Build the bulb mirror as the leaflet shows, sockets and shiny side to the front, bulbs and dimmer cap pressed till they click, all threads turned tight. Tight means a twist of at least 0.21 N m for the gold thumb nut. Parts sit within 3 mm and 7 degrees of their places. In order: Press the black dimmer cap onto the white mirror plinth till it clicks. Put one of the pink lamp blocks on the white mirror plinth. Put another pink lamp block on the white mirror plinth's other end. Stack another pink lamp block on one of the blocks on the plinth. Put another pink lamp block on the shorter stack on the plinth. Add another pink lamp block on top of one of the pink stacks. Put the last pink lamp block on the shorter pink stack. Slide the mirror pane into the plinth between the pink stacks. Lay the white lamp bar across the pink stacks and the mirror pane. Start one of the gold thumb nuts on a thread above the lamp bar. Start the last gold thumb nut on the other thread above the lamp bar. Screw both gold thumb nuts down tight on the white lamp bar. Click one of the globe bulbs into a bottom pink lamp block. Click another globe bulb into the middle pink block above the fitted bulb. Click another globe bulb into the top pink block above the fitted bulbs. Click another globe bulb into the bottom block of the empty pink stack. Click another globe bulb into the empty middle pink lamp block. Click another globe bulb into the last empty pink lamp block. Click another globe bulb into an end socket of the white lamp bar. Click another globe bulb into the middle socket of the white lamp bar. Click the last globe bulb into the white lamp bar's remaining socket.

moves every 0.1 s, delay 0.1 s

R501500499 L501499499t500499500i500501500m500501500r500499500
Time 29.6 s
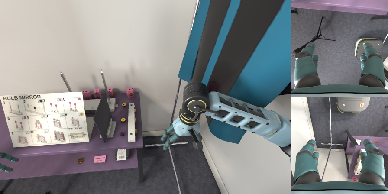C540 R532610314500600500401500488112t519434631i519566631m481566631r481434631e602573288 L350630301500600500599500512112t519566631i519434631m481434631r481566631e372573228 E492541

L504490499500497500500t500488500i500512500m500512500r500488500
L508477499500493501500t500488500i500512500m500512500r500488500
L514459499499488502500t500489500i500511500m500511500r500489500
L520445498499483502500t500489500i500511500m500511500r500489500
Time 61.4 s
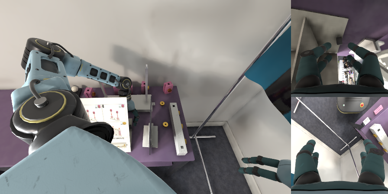C551 R585606256500600500429500570112t519434631i519566631m481566631r481434631e607569185 L476654328509583445599500517039t519527631i519473631m481472631r481528631e420556334 E544552

L500507495500495500500
L501511492500494499500e499505498
L501513491500495499500e501507500
L501513491e503507501
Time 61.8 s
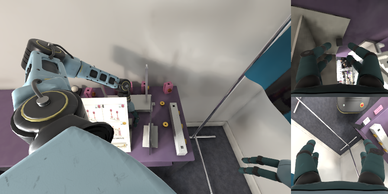C551 R585606256500600500429500570112t519434631i519566631m481566631r481434631e607569185 L476656327512583445598500521039t519527631i519473631m481472631r481528631e420557334 E544552

L502512492
L501508494
L501504496500500500500
hold
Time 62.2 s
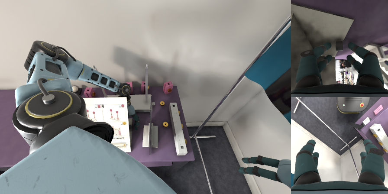C551 R585606256500600500429500570112t519434631i519566631m481566631r481434631e607569185 L477661324514583446597500524039t519527631i519473631m481472631r481528631e421558335 E544552

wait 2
Lt500495500i500505500m500505500r500495500
hold
Lt500495500i500505500m500505500r500495500
Lt500495500i500505500m500505500r500495500
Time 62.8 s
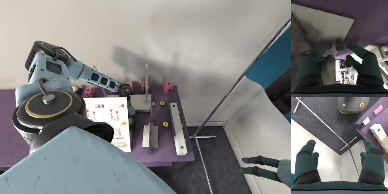C551 R585606256500600500429500570112t519434631i519566631m481566631r481434631e607569185 L477661324514583446597500524032t519524631i519475631m481475631r481524631e422559335 E544552

Lt500495500i500505500m500505500r500495500
Lt500495500i500505500m500505500r500495500
Lt500495500i500505500m500505500r500495500
Lt500495500i500505500m500505500r500495500
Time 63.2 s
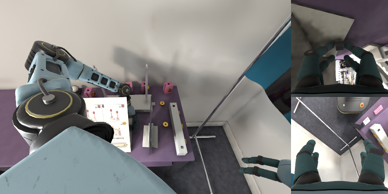C551 R585606256500600500429500570112t519434631i519566631m481566631r481434631e607569185 L477661324514583446597500524021t519518631i519481631m481481631r481519631e422559335 E544552

Lt500495500i500505500m500505500r500495500
Lt500495500i500505500m500505500r500495500
Lt500499500i500501500m500505500r500495500
Lt500500499m500505500r500495500
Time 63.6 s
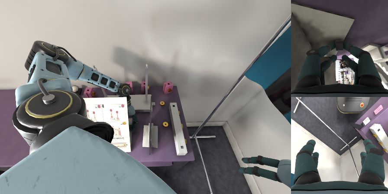C551 R585606256500600500429500570112t519434631i519566631m481566631r481434631e607569185 L477661324514583446597500524013t519513632i519484632m481487631r481513631e421559335 E544552

Lm500505500r500495500
Lm500505500r500495500
Lm500505500r500495500
Lt500497499i500506498m500503498r500497498
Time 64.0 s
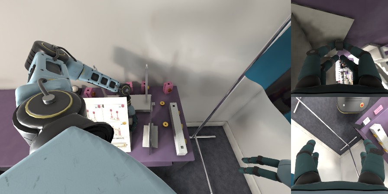C551 R585606256500600500429500570112t519434631i519566631m481566631r481434631e607569185 L477661324514583446597500524014t519514631i519484632m481492631r481508631e421559335 E544552

Lt500493497i500512495m500509495r500491495
Lt500489496i500518493m500514492r500486492
Lt500493497i500512495m500509495r500491495
Lt500496499i500507498m500504498r500496498
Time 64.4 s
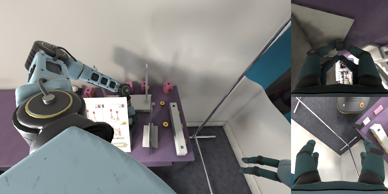C551 R585606256500600500429500570112t519434631i519566631m481566631r481434631e607569185 L477661324514583446597500524011t519513630i519486631m481494630r481506630e422559335 E544552

hold
Lm500505498
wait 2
L498489506
L496478515501500500500
L493470525504501500500
L492470533507502501500t500494498i500509497m500507497r500493497
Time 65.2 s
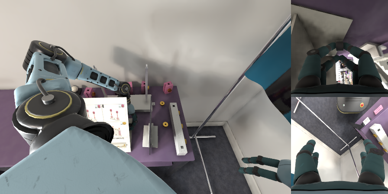C551 R585606256500600500429500570112t519434631i519566631m481566631r481434631e607569185 L476658326514583446597500524012t519513631i519486631m481494630r481506630e420558334 E544552

L492478536511504501500t500493497i500511496m500508496r500492496
L493487536514505501500t500492497i500512495m500510495r500490495
L494494535516506502500t500491497i500514495m500511495r500489495
L493498534517506502500i500515494m500512494r500488494
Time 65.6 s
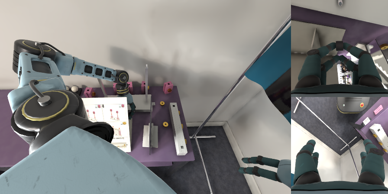C551 R585606256500600500429500570112t519434631i519566631m481566631r481434631e607569185 L474650339511589455598497520011t519513630i519486631m481494630r481506630e416555331 E544552

L494499534518506502500t500490496i500516493m500513493r500487493
L494499533517506502500
L494499533517506503500
L494500533517506503500
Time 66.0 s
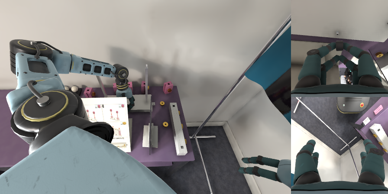C551 R585606256500600500429500570112t519434631i519566631m481566631r481434631e607569185 L472650351507596473599496512010t519512630i519486631m481494630r481505630e415554330 E544552

L494500532517506504500
L495501530516506504500
L496508523513505503500
L497515515509503502500
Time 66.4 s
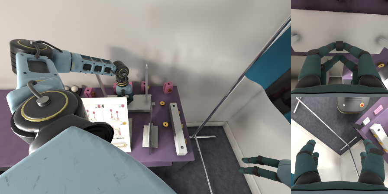C551 R585606256500600500429500570112t519434631i519566631m481566631r481434631e607569185 L470650363502600492600498504010t519512630i519486631m481494630r481505630e415554331 E544552

L498518507
L499515502
L500509499
Lt500494497i500511495m500508496r500492496
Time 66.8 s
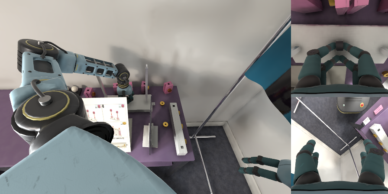C551 R585606256500600500429500570112t519434631i519566631m481566631r481434631e607569185 L469655368500600499600500502010t519512630i519486631m481494630r481505630e418556333 E544552

Lt500497499i500507498m500504499r500496499
hold
Lt500496499m500505498r500495498
Lt500497499i500506498m500504498r500496498
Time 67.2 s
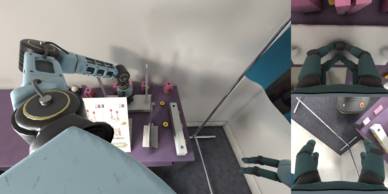C551 R585606256500600500429500570112t519434631i519566631m481566631r481434631e607569185 L469656368500600500600500502011t519513631i519485631m481494630r481506630e418556333 E544552

Lt500499499i500502499m500501499r500499499
Lt500501500i500499500m500499500r500501500
Lt500503500i500497500m500497500r500503500
Lt500505500i500495500m500495500r500505500
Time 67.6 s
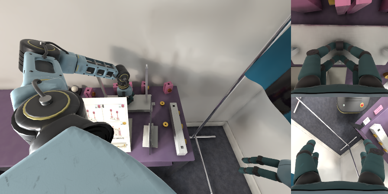C551 R585606256500600500429500570112t519434631i519566631m481566631r481434631e607569185 L469656368500600500600500502014t519514631i519484631m481492630r481507630e418556333 E544552

Lt500516500i500485499m500481500r500519500
Lt500512501i500489500m500482501r500518501
Lt500507500r500514500
Li500498500m500493500r500507500
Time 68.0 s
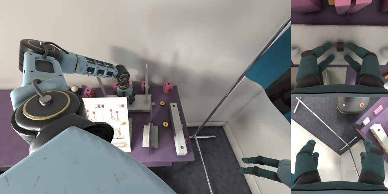C551 R585606256500600500429500570112t519434631i519566631m481566631r481434631e607569185 L469656368500600500600500502038t519527631i519473631m481477631r481523631e418556333 E544552

hold
hold
hold
L503496498
L507494498
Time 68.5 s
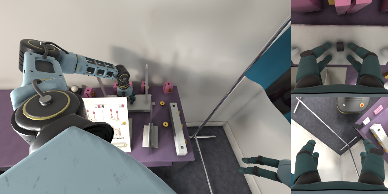C551 R585606256500600500429500570112t519434631i519566631m481566631r481434631e607569185 L469656368500600500600500502039t519527631i519472631m481472631r481528631e418556333 E544552

L509493498
L509494499
L507495499
L507495499
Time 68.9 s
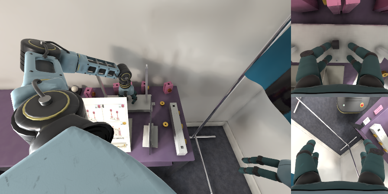C551 R585606256500600500429500570112t519434631i519566631m481566631r481434631e607569185 L472655367500600500600500502039t519527631i519472631m481472631r481528631e419556333 E544552

L507495499
L507495499
L507496499
L507496499
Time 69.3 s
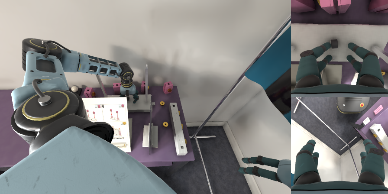C551 R585606256500600500429500570112t519434631i519566631m481566631r481434631e607569185 L475653367500600500600500502039t519527631i519472631m481472631r481528631e420556334 E544552

L507497499
L506498499
L506499499
L505499499
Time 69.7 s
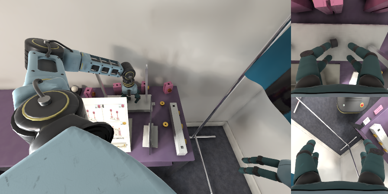C551 R585606256500600500429500570112t519434631i519566631m481566631r481434631e607569185 L477652367500600500600500502039t519527631i519472631m481472631r481528631e421556335 E544552

hold
hold
hold
hold
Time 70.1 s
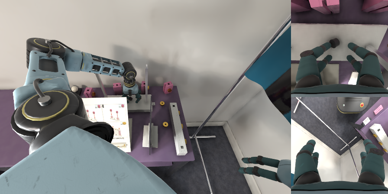C551 R585606256500600500429500570112t519434631i519566631m481566631r481434631e607569185 L478652367500600500600500502039t519527631i519472631m481472631r481528631e422556335 E544552

hold
hold
hold
L496506500500501500500
L494512500
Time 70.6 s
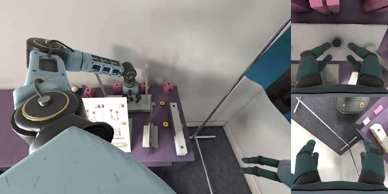C551 R585606256500600500429500570112t519434631i519566631m481566631r481434631e607569185 L478652367500600500600500502039t519527631i519472631m481472631r481528631e422556335 E544552

L494512500501501500500
hold
hold
hold
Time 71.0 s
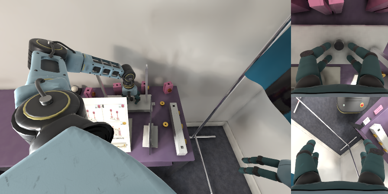C551 R585606256500600500429500570112t519434631i519566631m481566631r481434631e607569185 L477656368500600500600500501039t519528631i519472631m481472631r481528631e422557335 E544552

hold
Lt500489500i500512500m500512500r500489500
hold
Lt500488500i500513500m500512500r500488500
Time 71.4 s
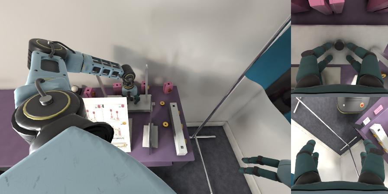C551 R585606256500600500429500570112t519434631i519566631m481566631r481434631e607569185 L476656368500600500600500501029t519522631i519477631m481477631r481523631e422557336 E544552

Lt500499500i500503499m500503499r500497499
Lt500497498i500507497m500505498r500495498
Lt500494497i500512495m500508496r500492496
Lt500492497i500513495m500509496r500491496
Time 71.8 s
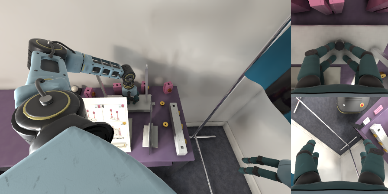C551 R585606256500600500429500570112t519434631i519566631m481566631r481434631e607569185 L476656368500600500600500501020t519518631i519482631m481485630r481515630e422557336 E544552

Lt500491497m500508497r500492497
hold
Li500513496r500498500
Lm500501500
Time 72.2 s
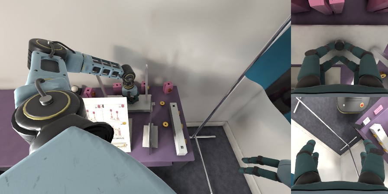C551 R585606256500600500429500570112t519434631i519566631m481566631r481434631e607569185 L476656368500600500600500501019t519517630i519483631m481493627r481507627e422557336 E544552

hold
L500494499t500487495i500521491m500509496r500491496
L499484498t500480491i500530484m500518490r500482490
L497477493i500531484
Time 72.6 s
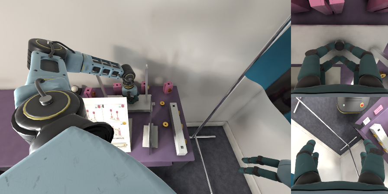C551 R585606256500600500429500570112t519434631i519566631m481566631r481434631e607569185 L476655367500600500600500501018t519517630i519483631m481494627r481506627e422557335 E544552

L494474486t500480491i500532483m500518489r500482489
L491479477
L488486470
L488493468
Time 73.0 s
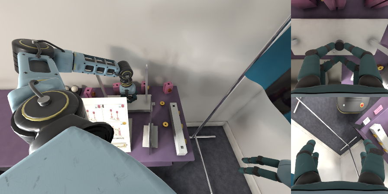C551 R585606256500600500429500570112t519434631i519566631m481566631r481434631e607569185 L475648364500600501600500501017t519516630i519483631m481495627r481505627e416554332 E544552

L489497472
L492498480
L495499488
hold
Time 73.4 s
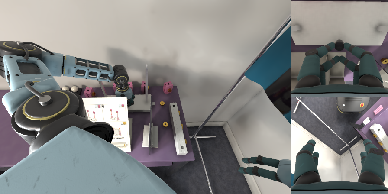C551 R585606256500600500429500570112t519434631i519566631m481566631r481434631e607569185 L471646354500600501600500501017t519516630i519483631m481495627r481505627e410553327 E544552

L499500497499500500500
hold
hold
hold
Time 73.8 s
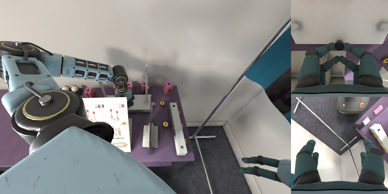C551 R585606256500600500429500570112t519434631i519566631m481566631r481434631e607569185 L470646353500600500600500501017t519516630i519483631m481495627r481505627e410553326 E544552

L500508499
L500516499
L499520499
L500518499
L500514499
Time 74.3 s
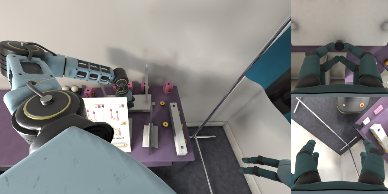C551 R585606256500600500429500570112t519434631i519566631m481566631r481434631e607569185 L470650353500600500600500501017t519516630i519483631m481495627r481505627e411554328 E544552

L500510498
L500506499
hold
hold
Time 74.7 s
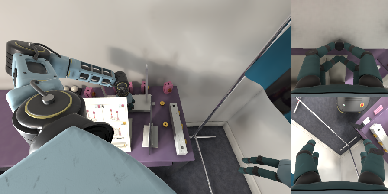C551 R585606256500600500429500570112t519434631i519566631m481566631r481434631e607569185 L470655353500600500600500501017t519516630i519483631m481495627r481505627e413555329 E544552

hold
L500501499
L500502499
hold
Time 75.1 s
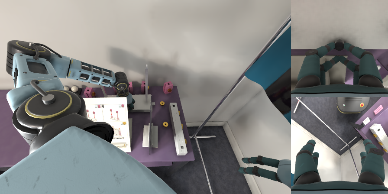C551 R585606256500600500429500570112t519434631i519566631m481566631r481434631e607569185 L470655353500600500600500501017t519516630i519483631m481495627r481505627e413555329 E544552

L500501499
hold
hold
Lt500490496i500517493m500509495r500491495
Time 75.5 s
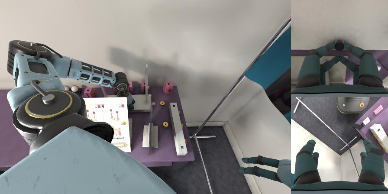C551 R585606256500600500429500570112t519434631i519566631m481566631r481434631e607569185 L470656353500600500600500501017t519516630i519483631m481495627r481505627e414555330 E544552

Lt500499500i500499500m500501500r500501500
Lt500502500i500498500m500498500r500502500
Lt500504500i500496500m500496500r500504500
Lt500504500i500497500m500496500r500503500
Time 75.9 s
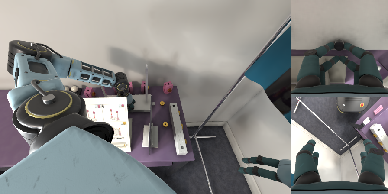C551 R585606256500600500429500570112t519434631i519566631m481566631r481434631e607569185 L470656353500600500600500501022t519518630i519480631m481493627r481508627e414555330 E544552

hold
Lm500491502r500508502
Lt500501501i500499500m500489503r500510503
L499496499t500501501m500490503r500510503
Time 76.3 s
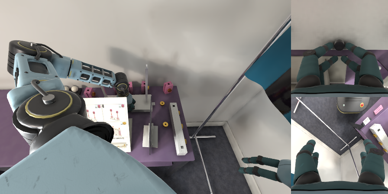C551 R585606256500600500429500570112t519434631i519566631m481566631r481434631e607569185 L470656353500600500600500501028t519521630i519478631m481487628r481513628e414555330 E544552

L499491499t500501501m500493502r500507502
L500487499
L500485499m500497501r500503501
L500487499
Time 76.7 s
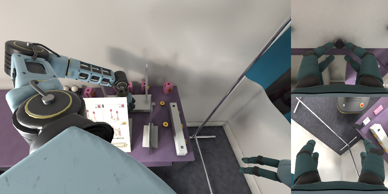C551 R585606256500600500429500570112t519434631i519566631m481566631r481434631e607569185 L470653353500600500600500501029t519523631i519477631m481479630r481521630e413554329 E544552

hold
hold
hold
L500499499
hold
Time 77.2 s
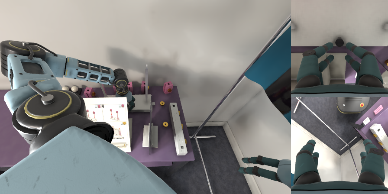C551 R585606256500600500429500570112t519434631i519566631m481566631r481434631e607569185 L470651353500600500600500501029t519523631i519477631m481477631r481523631e411554328 E544552

Lt500495500i500505500m500505500r500495500
L500500499
L500501499t500495500i500505500m500505500r500495500
Lt500495500i500505500m500505500r500495500
L500501499t500495500i500505500m500505500r500495500
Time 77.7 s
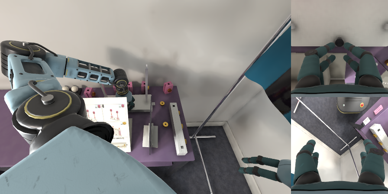C551 R585606256500600500429500570112t519434631i519566631m481566631r481434631e607569185 L470651353500600500600500501019t519517631i519482631m481482631r481518631e411554328 E544552

L500501499t500495500i500505500m500505500r500495500
L500501499t500495500i500505500m500505500r500495500
L500501499t500495500i500505500m500505500r500495500
L499502499t500495500i500505500m500505500r500495500
